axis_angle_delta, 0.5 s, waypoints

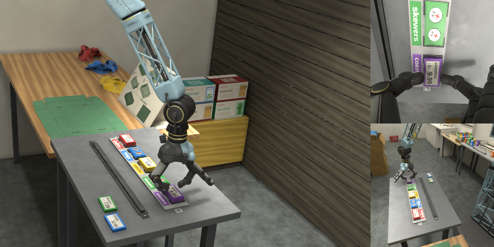R 612 -540 45, 1 -1 -100, 97 -26 2, 32, tips 0 -29 159, 30 125 157, 0 27 160, -30 124 158. Camera -317 -1491 846, 65 65 -39, 73 -68 10

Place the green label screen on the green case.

position: -17.4 7.8 -0.2; rotation: -0.23 -0.51 -0.83 3.1; gripper: 4.1; thumb: 0.0 -0.4 -0.1; index: 0.0 0.0 0.0; middle: 0.0 0.4 0.0; ring: 0.0 0.1 -0.1
